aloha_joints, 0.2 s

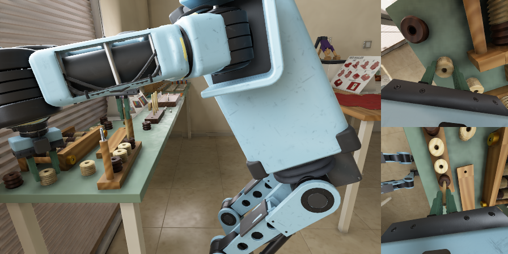R joints 123 3 -95 92 95 -86 -19, 432 67 924, 0 -1 -100, 95 32 0, 9. L joints 106 45 -91 85 -98 80 18, 564 289 810, 0 0 -100, -39 -92 0, 39. Torso joints 398. Base. Camera -5 670 1109, 30 -90 -32, -95 -30 -5
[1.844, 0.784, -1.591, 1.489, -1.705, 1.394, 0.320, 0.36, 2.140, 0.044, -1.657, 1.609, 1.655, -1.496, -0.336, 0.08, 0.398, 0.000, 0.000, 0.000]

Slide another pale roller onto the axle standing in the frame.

[1.844, 0.784, -1.590, 1.490, -1.705, 1.394, 0.320, 0.26, 2.119, 0.042, -1.683, 1.609, 1.634, -1.468, -0.334, 0.00, 0.398, 0.000, 0.000, 0.000]
